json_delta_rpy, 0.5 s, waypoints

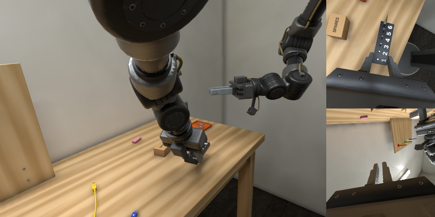R 439 -167 208, 91 41 0, -41 91 0, 12. L 460 39 60, -5 -50 -86, -100 10 0, 39. Base. Camera 300 503 369, 44 -85 -30, -90 -43 -9

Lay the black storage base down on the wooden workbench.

{"right": {"position": {"x": -0.1, "y": -0.1, "z": -0.1}, "rotation": {"roll": 0.0, "pitch": -0.1, "yaw": 0.1}}, "left": {"position": {"x": 1.9, "y": 8.6, "z": -43.4}, "rotation": {"roll": -0.1, "pitch": -0.2, "yaw": -3.0}, "grip": 0.27}}
